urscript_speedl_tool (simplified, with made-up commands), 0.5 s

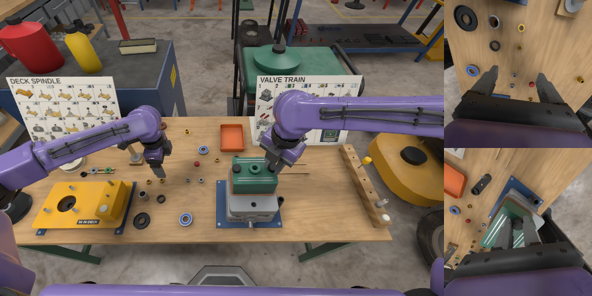R 146 476 290, 0 100 0, 72 0 -69, 24. L -206 584 366, 0 100 0, -1 0 100, 80. Base. Camera 715, 0 80 60, 100 0 0

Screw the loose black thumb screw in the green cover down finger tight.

right: speedl(in_tool([0.000, 0.001, -0.002, 0.00, 0.00, 2.09]), a=5)
right: rq_move(255)
left: speedl(in_tool([0.000, 0.000, 0.000, 0.00, 0.00, 0.00]), a=5)
left: rq_move(37)
set_base([0.000, 0.000, 0.000])
